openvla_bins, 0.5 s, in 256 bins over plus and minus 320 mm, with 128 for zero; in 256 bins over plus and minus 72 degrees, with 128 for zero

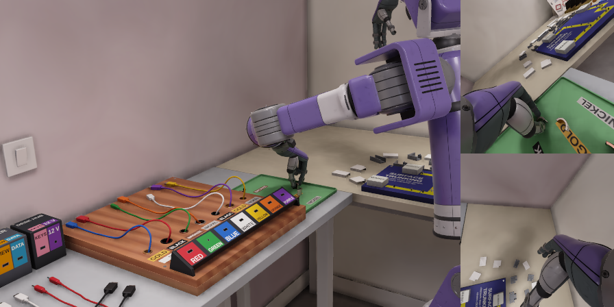R 529 -391 1909, 14 97 -19, -19 21 96, 96, tips 15 -12 123, 21 106 124, 4 106 125, -13 107 122. L 212 92 1783, 1 97 26, -74 18 -65, 4, tips 15 -33 124, 16 -60 125, 6 -44 74, -10 -40 66. Base. Camera 645, -5 -96 -29

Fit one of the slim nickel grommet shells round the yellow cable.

128 128 128 128 128 128 255 128 128 128 128 128 128 128 128 128 128 128 128 128 128 128 128 128 128 1 128 125 128 128 130 128 128 128 128 128 128 128 128 128 128
